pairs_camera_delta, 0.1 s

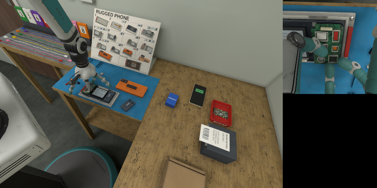R -281 -47 757, -5 62 78, -27 -76 59, 23, tips 0 -19 133, 102 -34 138, 13 17 133, -11 15 133, -101 -33 138. Base. Camera 604, 4 -62 -79

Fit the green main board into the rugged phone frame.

position x=+0 y=+1 z=+1 grip=-15 thumb thumb_x=+0 thumb_y=+2 thumb_z=-2 index index_x=+1 index_y=+0 index_z=+0 middle middle_x=-1 middle_y=-2 middle_z=-1 ring ring_x=+1 ring_y=-1 ring_z=-1 little little_x=+0 little_y=+0 little_z=+0 | base forward=+0 left=+0 turn_left=+0.0
